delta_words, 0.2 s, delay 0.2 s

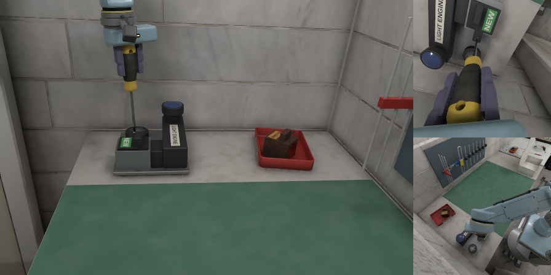R -166 215 720, 6 100 -5, -79 2 -61, 31. Base. Camera 433, 2 45 89, 100 -5 0

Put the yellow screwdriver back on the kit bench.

R up 23 cw 1 tipleft 1 close 9 B500500500
